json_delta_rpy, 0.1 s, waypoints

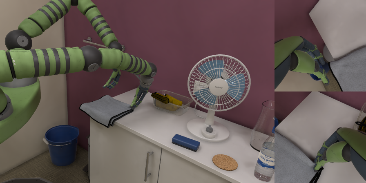R 643 225 826, -47 -12 -87, 50 78 -38, 1, tips 13 28 146, 19 45 144, 5 44 143. L 499 372 881, -48 -9 -87, -56 -74 38, 35, tips 15 -16 147, 23 -66 144, 6 -66 144. Camera 490 -1028 1429, 13 92 -38, 99 -11 7

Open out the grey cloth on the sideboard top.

{"right": {"position": {"x": -0.4, "y": -0.2, "z": 0.6}, "grip": 0.00, "thumb": {"thumb_x": 3.0, "thumb_y": 23.9, "thumb_z": -1.9}, "index": {"index_x": 0.2, "index_y": -15.2, "index_z": -7.7}, "middle": {"middle_x": -0.1, "middle_y": -7.4, "middle_z": -3.3}}, "left": {"position": {"x": -54.3, "y": 37.5, "z": -4.8}, "rotation": {"roll": -7.2, "pitch": -7.5, "yaw": -22.0}, "grip": 0.28, "thumb": {"thumb_x": 0.0, "thumb_y": -1.9, "thumb_z": 0.0}, "index": {"index_x": 0.0, "index_y": 1.0, "index_z": 0.0}, "middle": {"middle_x": 0.0, "middle_y": 1.0, "middle_z": 0.0}}}
